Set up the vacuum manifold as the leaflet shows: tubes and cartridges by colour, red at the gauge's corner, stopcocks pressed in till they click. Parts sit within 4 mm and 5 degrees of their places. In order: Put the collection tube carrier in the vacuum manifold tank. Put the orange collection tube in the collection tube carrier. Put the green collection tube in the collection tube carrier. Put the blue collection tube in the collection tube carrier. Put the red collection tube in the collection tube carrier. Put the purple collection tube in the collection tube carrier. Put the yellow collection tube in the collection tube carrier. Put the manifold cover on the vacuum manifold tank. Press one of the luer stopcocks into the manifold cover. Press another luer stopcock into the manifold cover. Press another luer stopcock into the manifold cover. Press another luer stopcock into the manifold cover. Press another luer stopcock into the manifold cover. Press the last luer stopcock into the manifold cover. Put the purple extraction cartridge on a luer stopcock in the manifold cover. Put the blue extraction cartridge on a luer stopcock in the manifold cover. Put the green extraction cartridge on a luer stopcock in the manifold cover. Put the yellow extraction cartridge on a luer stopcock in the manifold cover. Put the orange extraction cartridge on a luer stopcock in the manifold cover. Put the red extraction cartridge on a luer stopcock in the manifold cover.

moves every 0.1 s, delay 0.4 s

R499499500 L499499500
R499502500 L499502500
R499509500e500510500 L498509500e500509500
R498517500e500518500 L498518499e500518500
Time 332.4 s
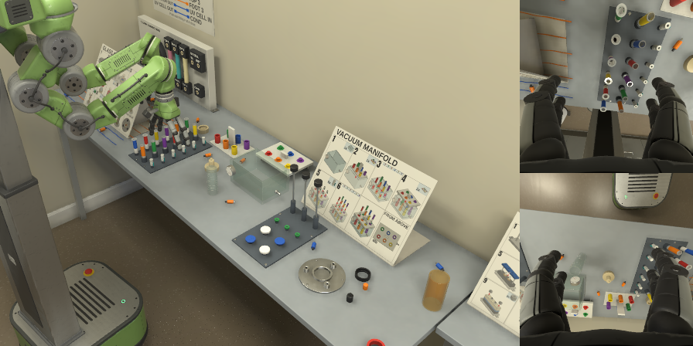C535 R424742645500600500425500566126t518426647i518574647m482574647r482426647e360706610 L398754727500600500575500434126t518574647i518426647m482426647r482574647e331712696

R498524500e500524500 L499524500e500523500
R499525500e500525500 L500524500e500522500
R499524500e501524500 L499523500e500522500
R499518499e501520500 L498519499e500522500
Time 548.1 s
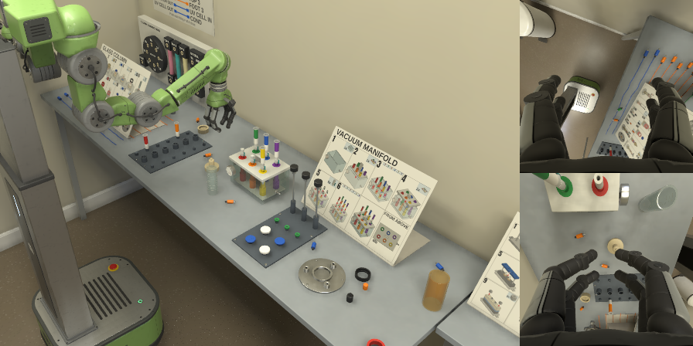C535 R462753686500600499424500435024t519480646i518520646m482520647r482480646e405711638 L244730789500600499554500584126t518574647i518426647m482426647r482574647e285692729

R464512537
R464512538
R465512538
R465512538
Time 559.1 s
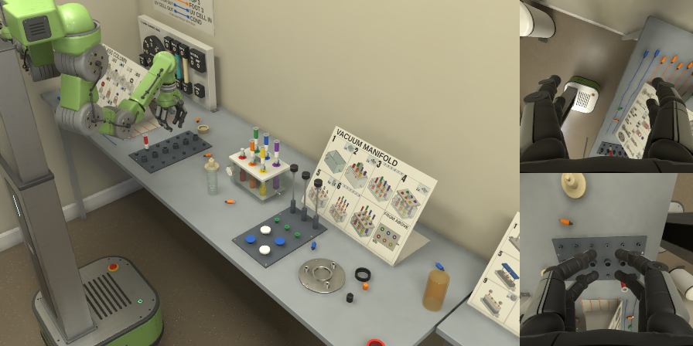C535 R415760698501600500424500435025t519479647i518520647m482520646r482480646e384720631 L244730789500600499554500584126t518574647i518426647m482426647r482574647e285692729

R461525521
R473530515
R486529508
R496522502
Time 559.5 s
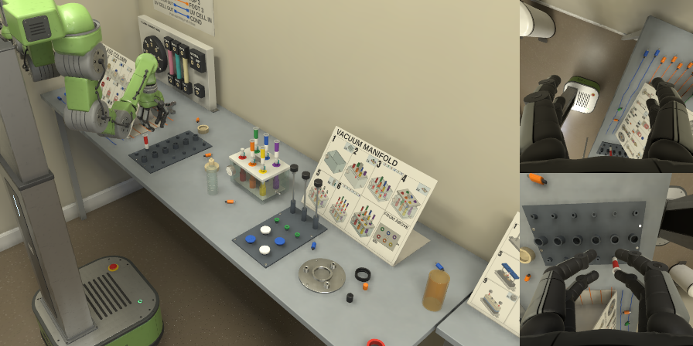C535 R395767709501600499424500435025t519479647i518520647m482520646r482480646e380724636 L244730789500600499554500584126t518574647i518426647m482426647r482574647e285692729

R500513499
R501505498
hold
hold
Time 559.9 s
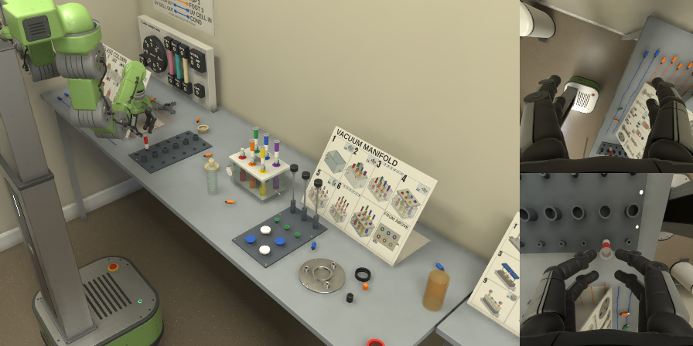C535 R383780716500600499424500435025t519479647i518520647m482520646r482480646e377728640 L244730789500600499554500584126t518574647i518426647m482426647r482574647e285692729

hold
hold
hold
hold
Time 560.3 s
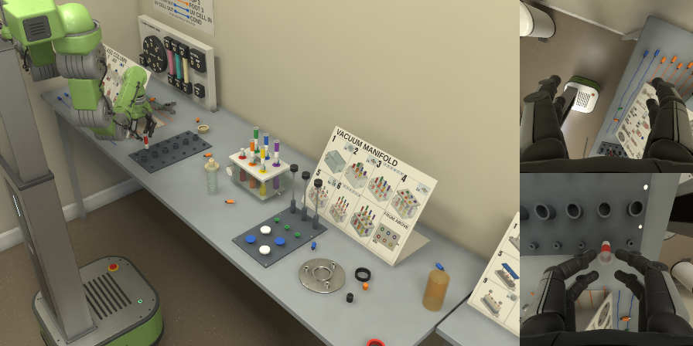C535 R383782716500600500424500435025t519479647i518520647m482520646r482480646e377729640 L244730789500600499554500584126t518574647i518426647m482426647r482574647e285692729

R500500499t500506499i500494499m500496500r500504500
R500500500
R500500500t500506499m500496500r500504500
Rt500505500i500495500m500496500r500504500
Rt500504500i500496500m500496500r500504500
Rt500499500i500501500m500496500r500504500
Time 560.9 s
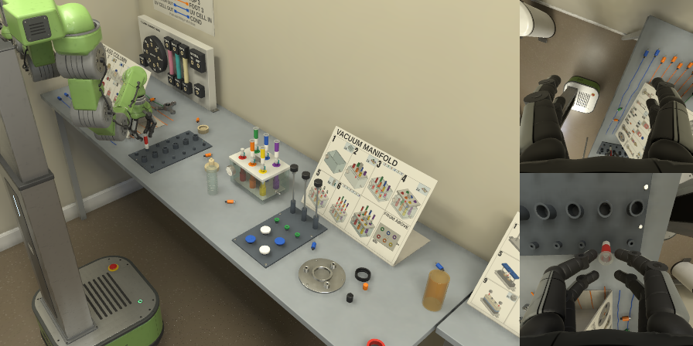C535 R383782716500600500424500434021t519482647i518518647m482519646r482481646e377729640 L244730789500600499554500584126t518574647i518426647m482426647r482574647e285692729

Rm500495500r500504500
R500498498t500501500i500498500m500499500r500501500
R501491498t500506499i500492498m500496498r500504498
R505483496t500509497i500487496m500492496r500509496
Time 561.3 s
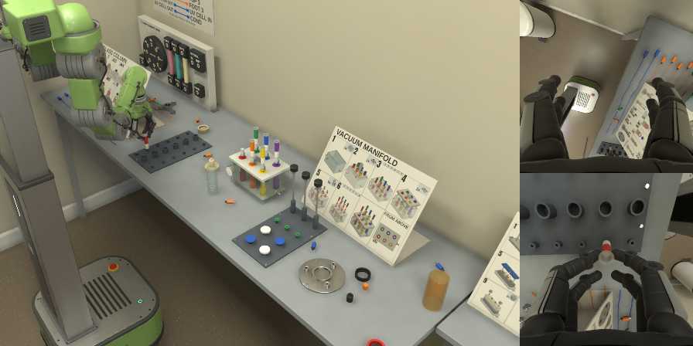C535 R383782717500600500424500434013t519486647i518515647m482514646r482486646e377729640 L244730789500600499554500584126t518574647i518426647m482426647r482574647e285692729

R519479489t500510496i500485494m500489495r500511495
R533478481
R541480477t500510496
R544482475
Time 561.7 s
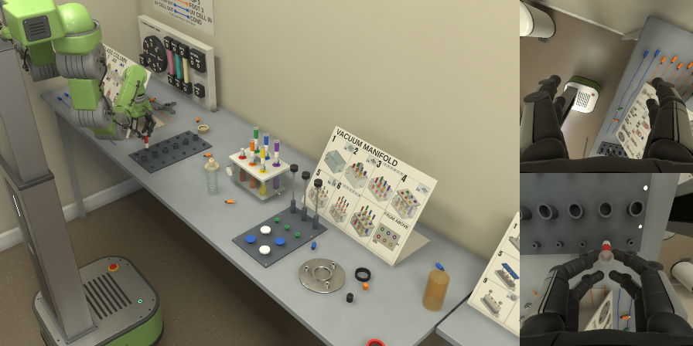C535 R383780716500600500424500434012t519486647i518514647m482510646r482489646e377728640 L244730789500600499554500584126t518574647i518426647m482426647r482574647e285692729

R545483475
R545483475
R544484475
R544484475
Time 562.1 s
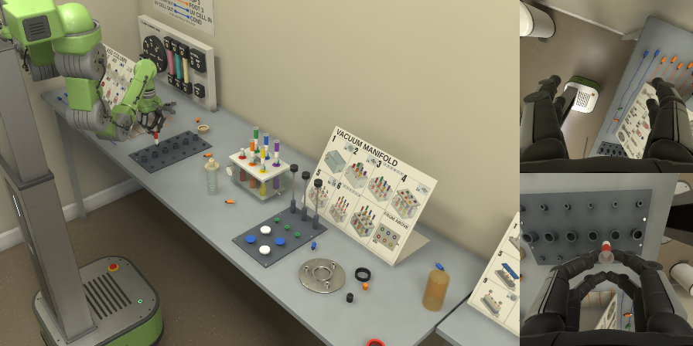C535 R397771709500600501424500434010t519487646i518514647m482506644r482494644e380727636 L244730789500600499554500584126t518574647i518426647m482426647r482574647e285692729

R545484475
R545484475
R544484475
R545484475
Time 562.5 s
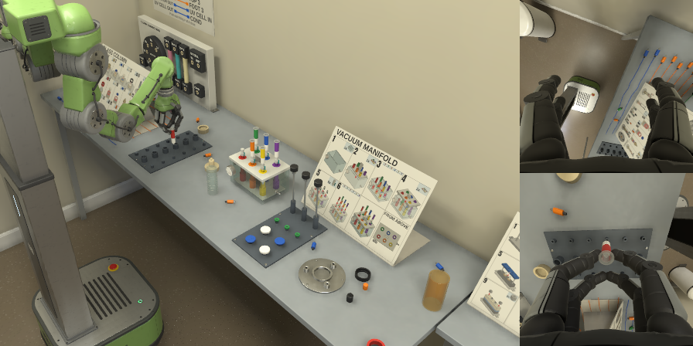C535 R419764698499600501424500434010t519487646i518514647m482506644r482494644e385723631 L244730789500600499554500584126t518574647i518426647m482426647r482574647e285692729

R545484475
R544484475
R544483475500501499500
R544483475
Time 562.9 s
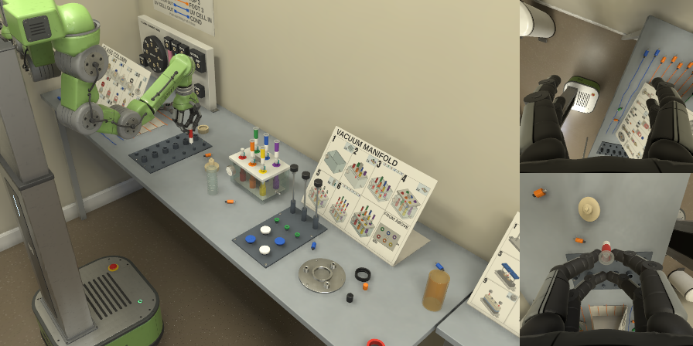C535 R438757688499600501424500435010t519487646i518514647m482506644r482494644e392718631 L244730789500600499554500584126t518574647i518426647m482426647r482574647e285692729

R544484475
R544485475
R545485475
R543486476
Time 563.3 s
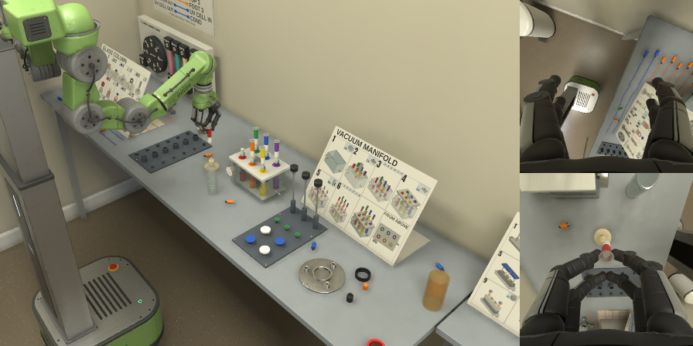C535 R457750678500600501424500435010t519487646i518514647m482506644r482494644e400712631 L244730789500600499554500584126t518574647i518426647m482426647r482574647e285692729

R536492479
R528498484
R515505490
R504508496
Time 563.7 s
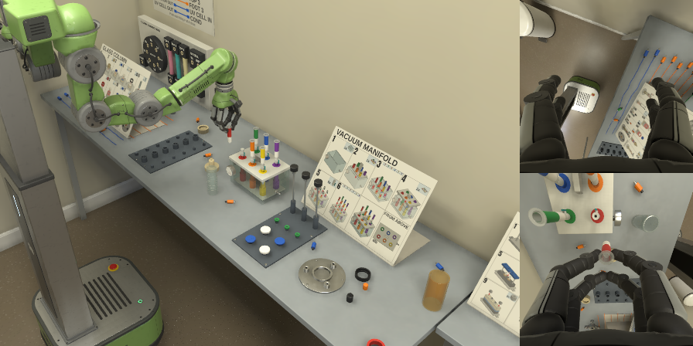C535 R476744668499600501424500435010t519487646i518514647m482506644r482494644e412705632 L244730789500600499554500584126t518574647i518426647m482426647r482574647e285692729

R499507499
hold
hold
hold
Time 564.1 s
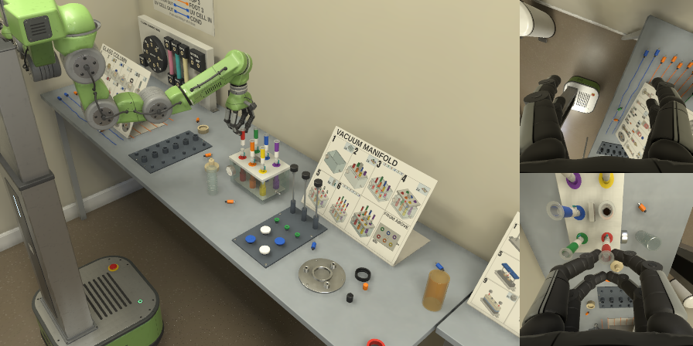C535 R484746664500600501424500435010t519487646i518514647m482506644r482494644e417704631 L245730789500600499554500584126t518574647i518426647m482426647r482574647e285692729

hold
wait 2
R499500499499501500500
R498500499498500500500
R498500498498500500500
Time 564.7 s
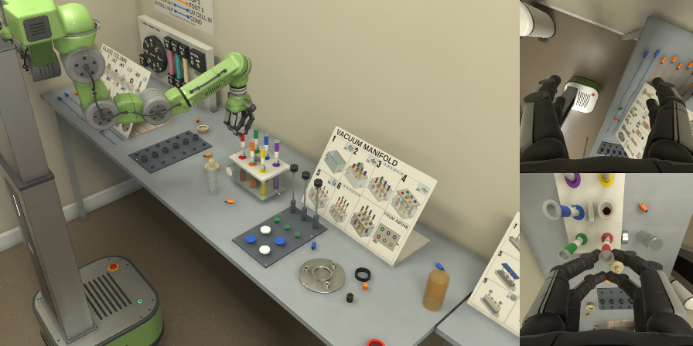C535 R484746664500600500424500435010t519487646i518514647m482506644r482494644e417705631 L244730789500600499554500584126t518574647i518426647m482426647r482574647e285692729

R499501498
R500503498
R500505499
R500506499
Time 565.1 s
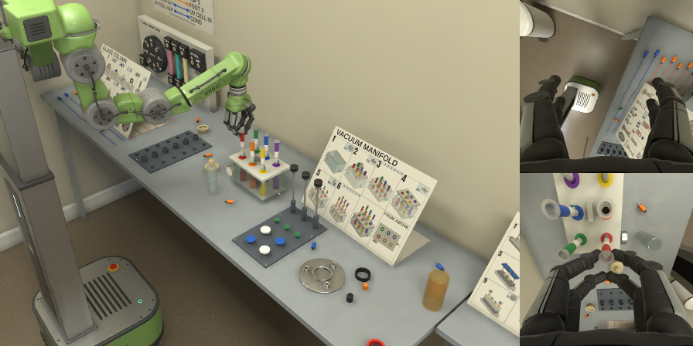C535 R483747665500600499424499435010t519487646i518514647m482506644r482494644e417705632 L244730789500600499554500584126t518574647i518426647m482426647r482574647e285692729

R500506499
hold
R500501498
hold
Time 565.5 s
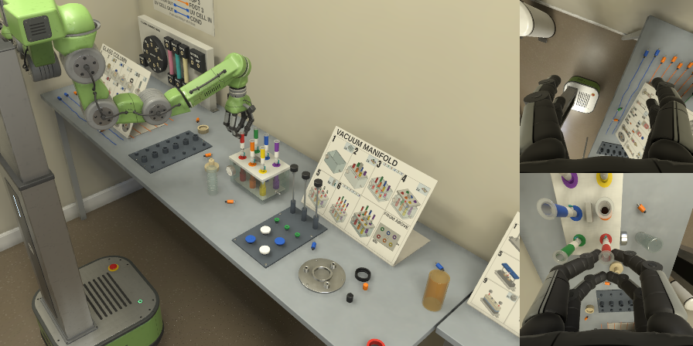C535 R483749665500600498424499435010t519487646i518514647m482506644r482494644e417706632 L244730789500600499554500584126t518574647i518426647m482426647r482574647e285692729

hold
Rt500507497i500489496m500496498r500504498
Rt500502499i500496499m500499499r500502499
Rt500499500i500501500m500501500r500499500
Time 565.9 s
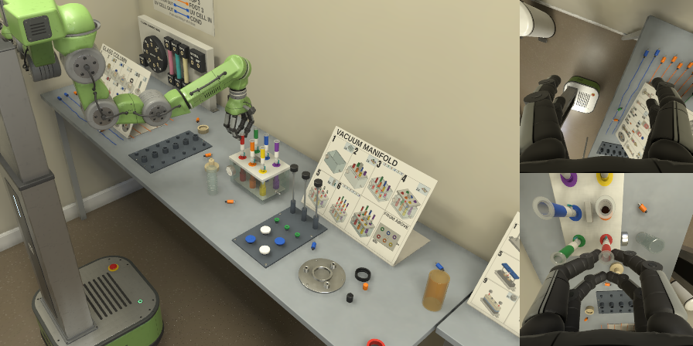C535 R483750664500600498424499435010t519487646i518514647m482506644r482494644e417706632 L244730789500600499554500584126t518574647i518426647m482426647r482574647e285692729

Rt500499500m500501500
Rt500498500i500502500m500502500r500498500
Rt500498500i500502500m500502500r500497500
Rt500494500i500506500m500507501r500493501
Rt500493500i500507500m500512502r500488502
Rt500494500m500512502r500489502
Rm500509502r500491502
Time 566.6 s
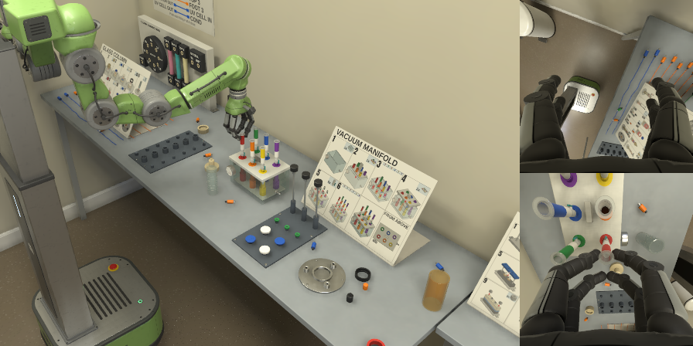C535 R483750664500600498424499436014t519485647i518515647m482508644r482492644e417706632 L244730789500600499554500584126t518574647i518426647m482426647r482574647e285692729

Rm500505501
Rr500497501
R500498499
R500493499m500501500
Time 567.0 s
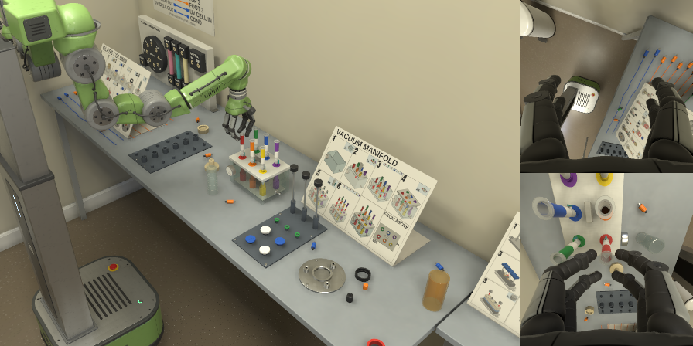C535 R483750664500600498424499436028t519478647i518522647m482519646r482481646e417706632 L244730789500600499554500584126t518574647i518426647m482426647r482574647e285692729

R500485498
R499475498
R499468498
R500466499
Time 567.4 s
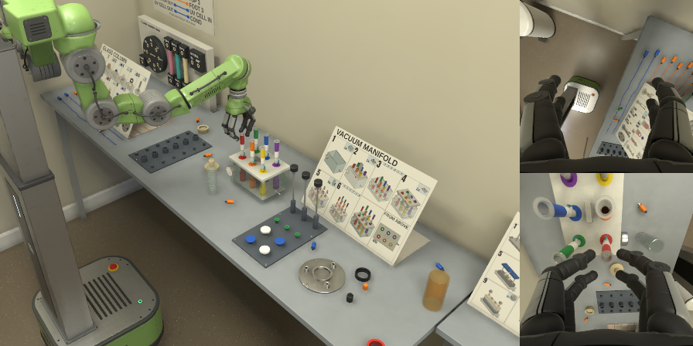C535 R483749665500600498424499436029t519477647i518523647m482522646r482478647e417706632 L244730789500600499554500584126t518574647i518426647m482426647r482574647e285692729

R500469499
R500477499
R500485498
R500493498
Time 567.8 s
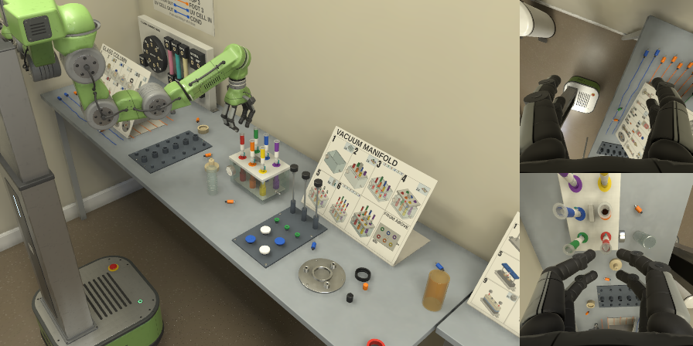C535 R483738664500600498424499436029t519477647i518523647m482523646r482478647e417700632 L244730789500600499554500584126t518574647i518426647m482426647r482574647e285692729

hold
hold
hold
hold
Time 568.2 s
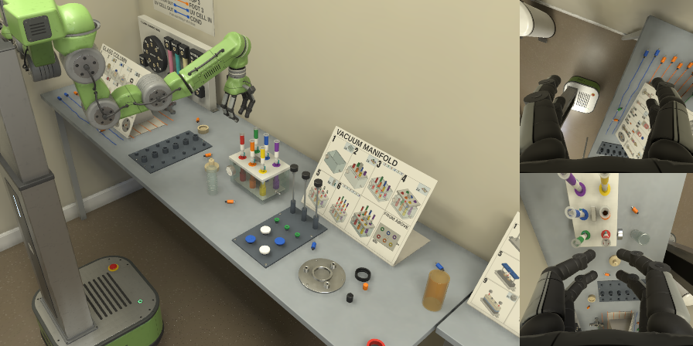C535 R483730664500600498424499435029t519477647i518523647m482523646r482478647e418692632 L244730789500600499554500584126t518574647i518426647m482426647r482574647e285692729

hold
hold
hold
hold
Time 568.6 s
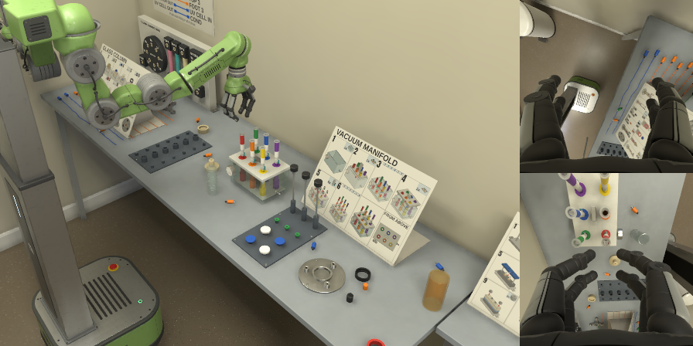C535 R483730664500600498424499435029t519477647i518523647m482523646r482478647e418692632 L244730789500600499554500584126t518574647i518426647m482426647r482574647e285692729

hold
hold
hold
hold
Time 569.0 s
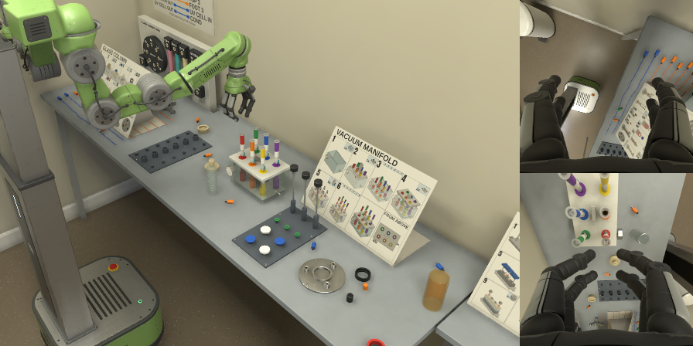C535 R483730664500600498424499435029t519477647i518523647m482523646r482478647e418692632 L244730789500600499554500584126t518574647i518426647m482426647r482574647e285692729

done
